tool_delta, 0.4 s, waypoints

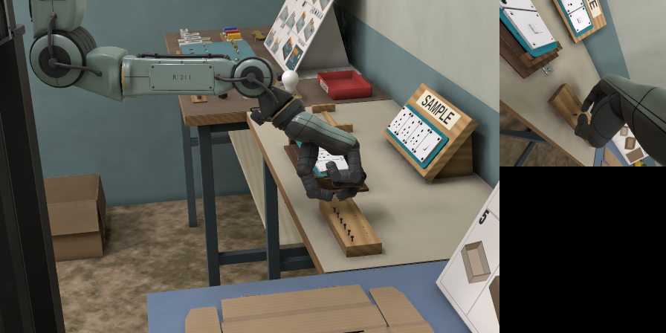R 126 576 1321, 6 90 -43, 99 0 14, 0, tips 22 43 129, 24 70 131, 8 53 89, -13 48 80. Base. Camera 619, -2 36 93, 100 4 0

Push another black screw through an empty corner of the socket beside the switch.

R501500505500499500500t500501500i500500500m500500500r500500500 B500500500
